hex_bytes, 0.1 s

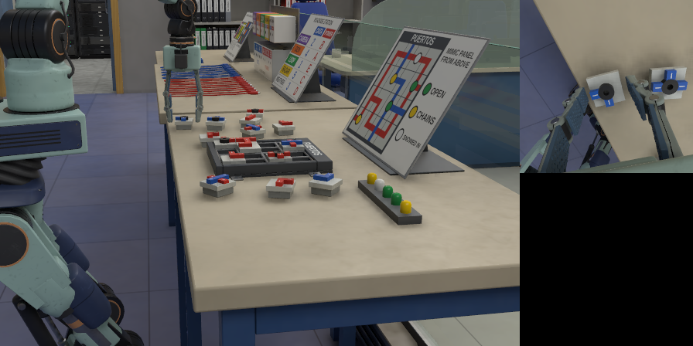R -206 328 1743, -1 100 -1, 100 1 4, 62. Base. Camera 1217, 0 27 96, 100 0 0

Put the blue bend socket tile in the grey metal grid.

800800800800800800BF3800800800
